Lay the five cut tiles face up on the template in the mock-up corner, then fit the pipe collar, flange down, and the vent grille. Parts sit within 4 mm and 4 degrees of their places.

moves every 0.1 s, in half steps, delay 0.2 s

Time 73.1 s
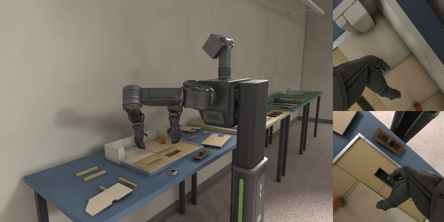C512 R505611596455573551554568451061t513503605i518576605m503577605r489577602l477578591e539544648 L462620606545559568539419544062t513498605i517424605m503423605r489424602l477422591e460539520

L515518513
L518508519
L516502520499500501500
L515500519
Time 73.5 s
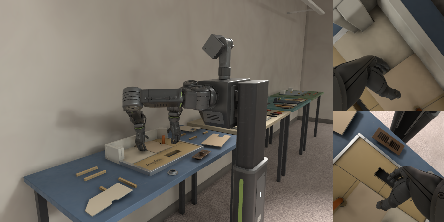C512 R505611596455573551554568451061t513503605i518576605m503577605r489577602l477578591e539544648 L463624607544561566540421546062t513498605i517424605m503423605r489424602l477422591e460542523

L513500517
L512500516m501500500
L509500513
hold
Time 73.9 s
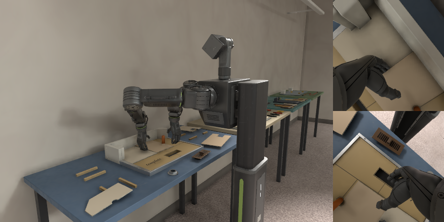C512 R505611596455573551554568451061t513503605i518576605m503577605r489577602l477578591e539544648 L465624610543562566541422547062t513498605i517424605m503424605r489424602l477422591e460542527

L499496499
L491490487501500499500
L484476480504500496500
L483460475509500495500
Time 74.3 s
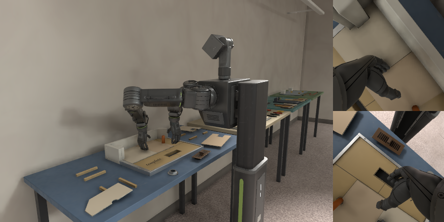C512 R505611597455573551554568451061t513503605i518576605m503577605r489577602l477578591e539544648 L465624611543562566541422547061t513498605i517424605m504424605r489424602l477422591e460542528

L485452478509500495500
L489454483509500495500
L493466490506500495500
hold
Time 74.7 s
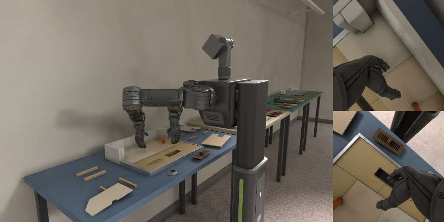C512 R505611596455573551554568451061t513503605i518576605m503577605r489577602l477578591e539544648 L462618608545558568539419544062t513498605i517424605m504424605r489424602l477422591e460541522

hold
hold
hold
R503482500501498501500e500484500 L503470500499508501500e500500503
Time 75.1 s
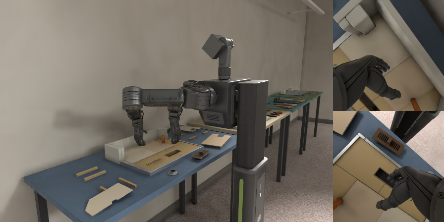C512 R505611597455573551554568451061t513503605i518576605m503577605r489577602l477578591e539544648 L461615607546556569537417542062t513498605i517424605m504424605r489424602l477422591e461540518

R500466500500490503500e503470503 L499444496499516501500e502478496
R487456504498472504500 L481424479499522501500
R470456509498452507500 L458424460497524500500
R454466515500434508500 L437444441497520500500
R441478519500422511500 L428466431497516500500
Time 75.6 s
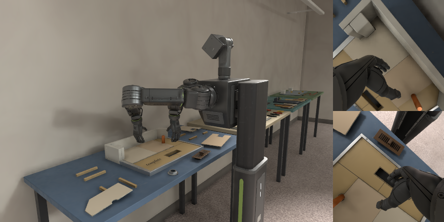C512 R504607597452573549556568453061t513503605i518576605m503577605r489577602l477578591e539540649 L461609606550556565540418540062t513498605i517424605m504424605r489424602l477422591e461538517

R433488521500418511500e514466515 L424484423496512501500
R427492524498416513500e514458512 L427490421496508501500
R424492524498416513500 L432492421494508500500
R420490525498414513500 L438492421494508500500
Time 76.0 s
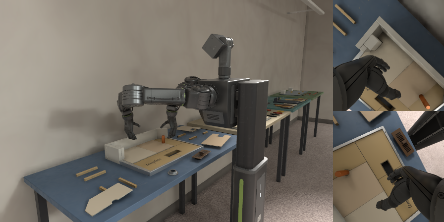C512 R495603598434570525566571477061t513503605i518576605m503577605r489577602l477578591e542537652 L450602595556557559544418538062t513498605i517424605m504424605r489424602l477422591e463537510

R417490525497414511500 L442494423494508500500
R411492525495414513500 L446494424494506500500e505498485
R410492523494418511500 L453496429494506500500
R411492522494422511500 L459494435493506498500
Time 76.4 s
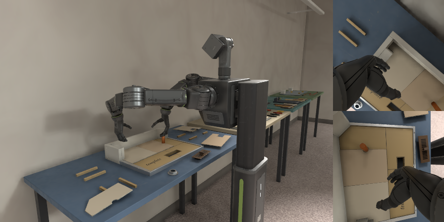C512 R481601601426566491566575507061t513503605i518576605m503577605r489577602l477578591e544534654 L439601583559559555545419538062t513498605i517424605m504424605r489424602l477422591e464538505

R426494517495436510500 L469496446494506500500
R443494512497450508500 L479496460496504498500
R467496506500470506500 L490496477
R486498502500484503500
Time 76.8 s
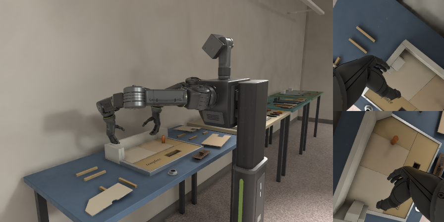C512 R467600603434562458554579531061t513503605i518576605m503577605r489577602l477578591e543540654 L431600572561560551546420539062t513498605i517424605m504424605r489424602l477422591e465538502

R499498501
hold
L503498500
hold
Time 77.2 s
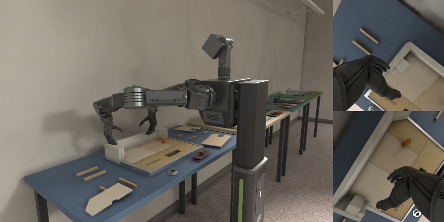C512 R463600604439560449547580538061t513503605i518576605m503577605r489577602l477578591e542542653 L429600569562560550546420539062t513498605i517424605m504424605r489424602l477422591e465538502

B498502501
B493509504
B486518508
L503498492 B478528512
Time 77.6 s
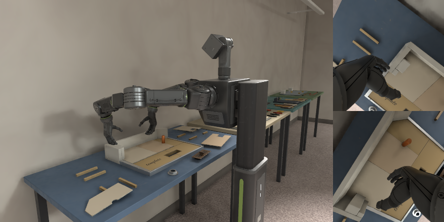C512 R462600603439560449547580537061t513503605i518576605m503577605r489577602l477578591e542542653 L429600568562560550546420539062t513498605i517424605m504424605r489424602l477422591e465538501

B470536516
B464543519
B460547521
B458550522
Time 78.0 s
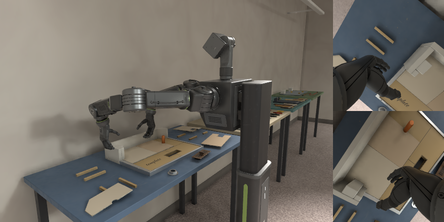C512 R461600583441560446546580539061t513503605i518576605m503577605r489577602l477578591e539542638 L429600546560560553544420541062t513498605i517424605m504424605r489424602l477422591e467538483

B457551523
B458551523
B460548522
B464544520
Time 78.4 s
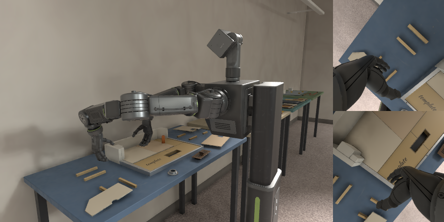C512 R459600547445560443543580542061t513503605i518576605m503577605r489577602l477578591e534542608 L430600508556560557541420544062t513498605i517424605m504424605r489424602l477422591e472538449

B469538517
B475530513
B483521509
B491511505
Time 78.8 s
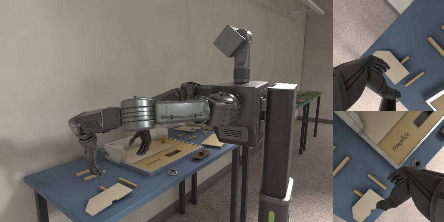C512 R460600516448561440541580545061t513503605i518576605m503577605r489577602l477578591e531542581 L432600476553560560539420546062t513498605i517424605m504424605r489424602l477422591e478538419

hold
hold
hold
hold
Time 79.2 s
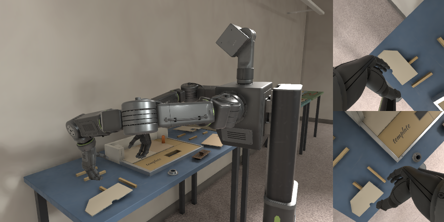C512 R460600510449560439540580545061t513503605i518576605m503577605r489577602l477578591e530542572 L433600470552560560538420546062t513498605i517424605m504424605r489424602l477422591e480538410

hold
hold
hold
hold
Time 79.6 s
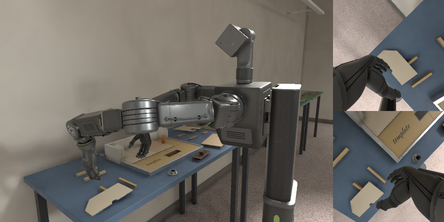C512 R460600510449560439540580545061t513503605i518576605m503577605r489577602l477578591e530542572 L433600469552560560538420546062t513498605i517424605m504424605r489424602l477422591e480538410

L493514493496498505500
L483534480493498512500
R503498498 L471558466489494519500
L461576458486494526500
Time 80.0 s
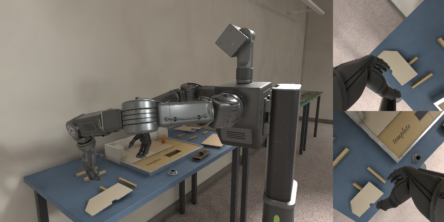C512 R460600510448560439540580545061t513503605i518576605m503577605r489577602l477578591e530542572 L433601469552561560539421547062t513498605i517424605m504424605r489424602l477422591e480538410

L457580456485492529500
L460578459484494527500
L468564466486494523500
L476548475489496519500
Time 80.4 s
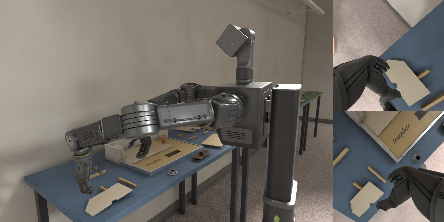C512 R460600510448560439540580545061t513503605i518576605m503577605r489577602l477578591e530542572 L426613463541571557547430554062t513498605i517424605m504424605r489424602l477422591e480541410

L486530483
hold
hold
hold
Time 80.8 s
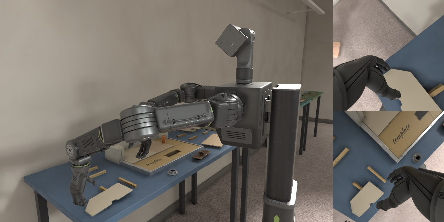C512 R460600510448560439540580545061t513503605i518576605m503577605r489577602l477578591e530542572 L421621458533578553552438559062t513498605i517424605m504424605r489424602l477422591e480543411

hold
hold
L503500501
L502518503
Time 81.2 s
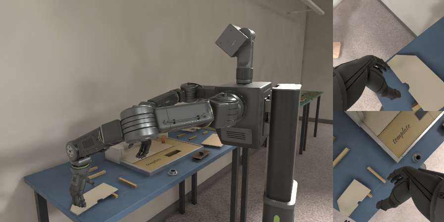C512 R460600510448560439540580545061t513503605i518576605m503577605r489577602l477578591e530542572 L421622458533578553552438559062t513498605i517424605m504424605r489424602l477422591e480544411

L502538503
L502546503
L502542503498498501500
L504530507
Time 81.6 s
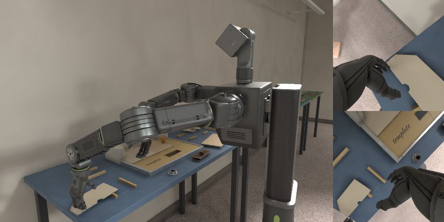C512 R460600510448560439540580545061t513503605i518576605m503577605r489577602l477578591e530542572 L421626458533578553552438559062t513498605i517424605m504424605r489424602l477422591e479544412

L511520510
L517510515500500500500i500499500
L524506523e495496508
L527506528
